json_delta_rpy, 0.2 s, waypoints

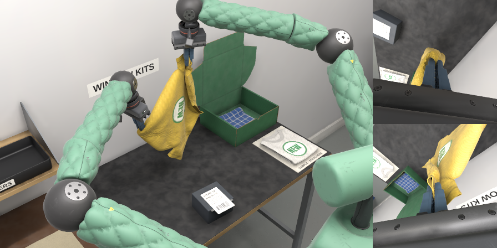R 831 -88 527, 12 -6 -99, 42 91 -1, 3. L 834 131 344, 5 -26 -96, 98 19 0, 3. Base. Camera -199 735 1223, 63 -50 -59, -63 -78 -2

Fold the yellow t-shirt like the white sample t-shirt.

{"right": {"position": {"x": 2.5, "y": -2.2, "z": 9.5}, "rotation": {"roll": -0.1, "pitch": 0.0, "yaw": -8.5}, "grip": 0.00}, "left": {"position": {"x": -0.1, "y": -9.6, "z": -17.0}, "rotation": {"roll": -4.2, "pitch": -1.0, "yaw": 1.5}, "grip": 0.00}}
